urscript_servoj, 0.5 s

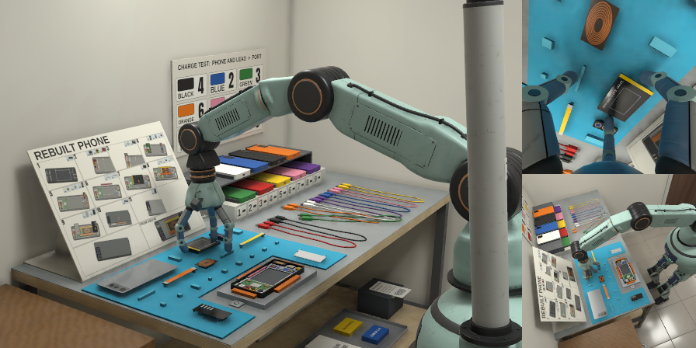R joints 4 59 53 0 67 0, 630 -50 22, -10 0 -99, 99 -8 -10, 100, tips 0 -58 147, 50 29 147, -50 29 147. Torso joints 290. Base. Camera -320 1192 614, 53 -81 -26, -84 -55 1
servoj([0.0754, 1.0226, 0.9280, 0.0062, 1.1710, -0.0007])
rq_move(76)
set_thumb([0.000, -0.058, 0.147])
set_index([0.050, 0.029, 0.147])
set_middle([-0.050, 0.029, 0.147])
set_torso([0.290])
set_base([0.000, 0.000, 0.0000])

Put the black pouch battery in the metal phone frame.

rq_move(126)
set_thumb([0.000, -0.049, 0.147])
set_index([0.042, 0.025, 0.147])
set_middle([-0.042, 0.024, 0.147])
